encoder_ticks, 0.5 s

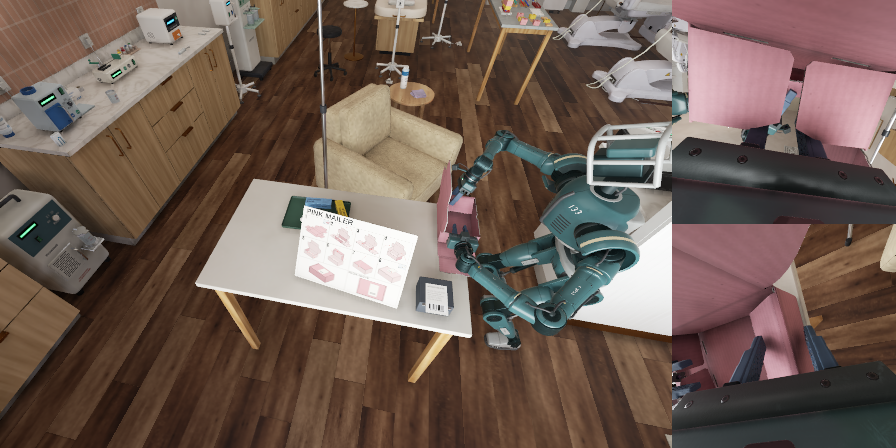R joints 85 46 -79 113 -105 77 -106, 491 -124 908, 39 23 -89, -6 -96 -28, 50. L joints 70 51 -81 96 -22 46 -90, 472 59 921, -1 -98 -18, 100 -1 3, 31. Torso joints 287. Base. Camera 826 972 1929, 13 -63 -76, -98 -20 0
3019,2570,1152,3337,848,2923,847,50,2843,2629,1122,3136,1797,2568,1029,31,287,0,0,2048

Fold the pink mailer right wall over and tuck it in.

3047,2490,1062,3364,657,3015,894,50,2827,2623,1121,3124,1803,2575,1016,34,287,0,0,2048
